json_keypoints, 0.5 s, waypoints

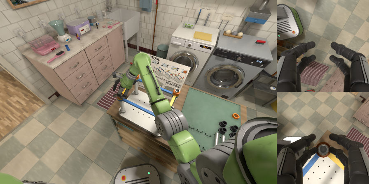R 535 45 263, -2 57 -82, 100 4 1, 29, tips 19 -23 147, 18 22 146, -18 22 147, -18 -21 146. L 161 586 161, 0 0 -100, 26 97 0, 34, tips 18 25 146, 18 -25 146, -18 -25 147, -18 25 147. Base. Head -9 52. Camera 103 -10 805, 61 -10 -79, -17 -99 0
{"right": {"points": [536.9, -23.3, 361.9, 510.2, 43.6, 262.8, 559.6, 45.5, 263.2], "thumb": [18.6, -23.1, 146.6], "index": [18.4, 22.3, 146.4], "middle": [-18.4, 21.8, 146.5], "ring": [-18.4, -20.9, 146.4]}, "left": {"points": [161.3, 585.8, 280.9, 168.1, 612.2, 161.0, 154.1, 559.7, 160.9], "thumb": [18.2, 25.1, 146.5], "index": [18.4, -25.2, 146.4], "middle": [-18.4, -25.0, 146.5], "ring": [-18.4, 25.0, 146.5]}, "base": [0.0, 0.0, 0.000], "head": [-0.166, 0.909]}

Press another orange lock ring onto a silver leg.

{"right": {"points": [538.7, -27.0, 381.3, 505.4, 41.5, 283.6, 567.3, 44.0, 283.9], "thumb": [18.6, -31.5, 146.6], "index": [18.4, 31.1, 146.5], "middle": [-18.4, 29.8, 146.2], "ring": [-18.4, -29.4, 146.1]}, "left": {"points": [163.5, 585.1, 281.4, 170.1, 611.9, 161.4, 155.9, 558.7, 161.4], "thumb": [18.2, 24.6, 146.5], "index": [18.4, -24.7, 146.5], "middle": [-18.4, -24.8, 146.6], "ring": [-18.4, 24.7, 146.6]}, "base": [0.2, 0.0, 0.000]}
